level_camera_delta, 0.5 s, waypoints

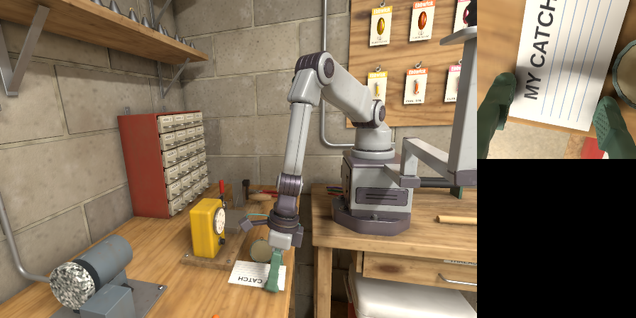R 62 379 479, -16 99 5, 29 0 96, 72. Camera 1277, -1 22 98, 100 6 0

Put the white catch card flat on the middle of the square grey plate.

R505470498499500500498
